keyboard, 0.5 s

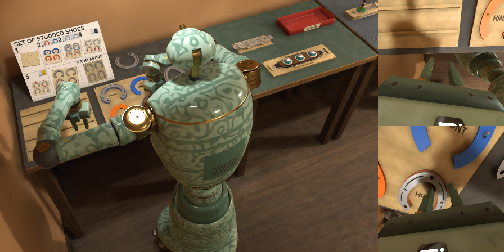R -179 1277 1260, 0 100 -1, 49 1 87, 35. L -471 1178 987, 1 100 0, 99 -1 14, 35. Base. Camera 1303, -1 77 64, 100 1 0

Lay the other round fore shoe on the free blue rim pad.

R> r48
